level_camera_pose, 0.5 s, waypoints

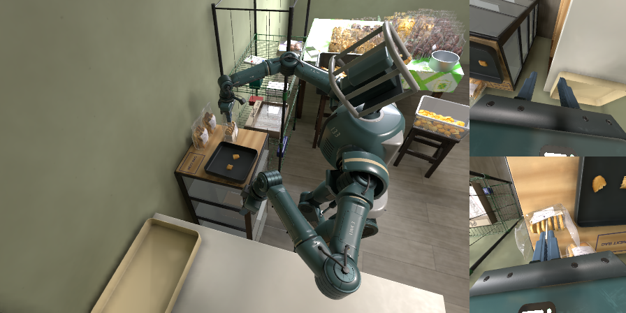R -96 865 1037, -1 100 0, -24 -1 -97, 3. L -28 826 499, -39 91 14, -34 0 -94, 42. Base. Camera 1874, -6 74 67, 100 8 0
R476716509499600500476499403003 L493706375461591514466500406042 B500500500

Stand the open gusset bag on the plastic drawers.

R476716509499600499476499403024
